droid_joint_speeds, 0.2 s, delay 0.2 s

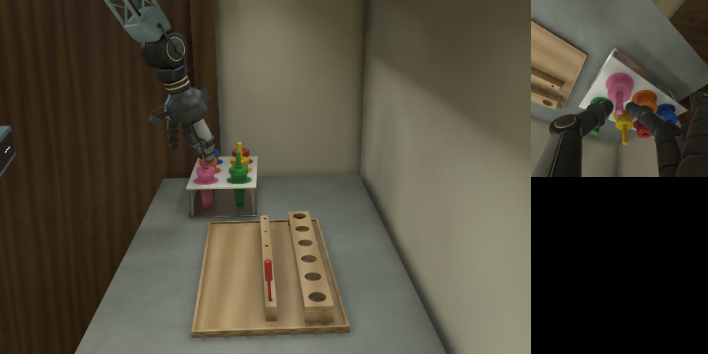R joints 12 25 27 126 -30 16 -72, 642 128 162, 29 10 -95, -35 94 0, 21, tips 0 -23 176, 30 116 164, 0 21 179, -30 117 163. Torso joints 568. Camera 508 -1234 570, 20 92 -33, 98 -22 -2

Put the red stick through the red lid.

[0.33, -0.16, 0.22, -0.02, 0.21, 0.18, -0.19, 0.86, 0.000, 0.000, 0.000, 0.000, 0.000, 0.000, 0.000, 0.000, 0.000, 0.000, 0.004, -0.005, 0.000]
